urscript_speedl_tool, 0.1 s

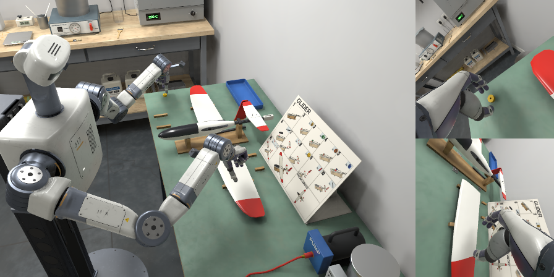R 103 882 923, 33 94 -9, 24 1 97, 64, tips 15 7 125, 23 86 125, 6 86 125, -10 40 66, -21 39 60. L -233 941 1634, 1 100 -1, 23 -1 -97, 38, tips 15 -20 125, 24 -73 125, 6 -74 126, -10 -40 66, -22 -39 60. Base. Camera 1000, 0 62 78, 100 1 0

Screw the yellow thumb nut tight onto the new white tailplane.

speedl(in_tool([0.000, 0.000, 0.000, 0.00, 0.00, 0.00]), a=5) # right
rq_move(86) # right
set_thumb([0.000, 0.000, 0.000]) # right
set_index([0.000, 0.000, 0.000]) # right
set_middle([0.000, 0.000, 0.000]) # right
set_ring([0.000, 0.000, 0.000]) # right
set_little([0.000, 0.000, 0.000]) # right
speedl(in_tool([-0.018, -0.019, 0.036, 0.03, -0.02, -0.09]), a=5) # left
rq_move(153) # left
set_thumb([0.000, 0.000, 0.000]) # left
set_index([0.000, 0.000, 0.000]) # left
set_middle([0.000, 0.000, 0.000]) # left
set_ring([0.000, 0.000, 0.000]) # left
set_little([0.000, 0.000, 0.000]) # left
set_base([0.000, 0.000, 0.00])
